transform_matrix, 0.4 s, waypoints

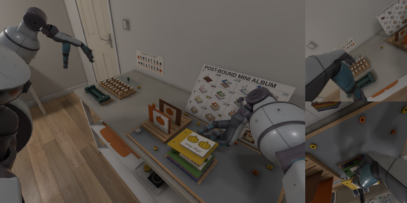R 716 -160 885, -68 71 -18, -20 -42 -88, 0, tips 21 48 153, 25 65 155, 9 56 79. L 490 527 1083, 0 0 -100, -100 0 0, 119, tips 21 14 152, 30 -130 154, 6 -130 154. Base. Camera 279 -374 1353, 53 65 -55, 76 -65 -3
right matrix: 0.705 -0.203 -0.680 0.716 0.564 -0.421 0.711 -0.160 -0.431 -0.884 -0.182 0.885; gripper: 0.000; thumb: 0.021 0.048 0.153; index: 0.025 0.065 0.155; middle: 0.009 0.056 0.079
left matrix: 0.000 -1.000 0.000 0.490 -1.000 0.000 0.000 0.527 0.000 0.000 -1.000 1.083; gripper: 0.119; thumb: 0.021 0.014 0.152; index: 0.030 -0.130 0.154; middle: 0.006 -0.130 0.154
base: 0.000 0.000 0.000

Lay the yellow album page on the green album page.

right matrix: 0.694 -0.197 -0.693 0.717 0.573 -0.431 0.697 -0.160 -0.436 -0.880 -0.186 0.864; gripper: 0.001; thumb: 0.026 0.065 0.147; index: 0.028 0.047 0.148
left matrix: -0.001 -1.000 0.001 0.490 -1.000 0.001 0.000 0.527 0.000 -0.001 -1.000 1.083
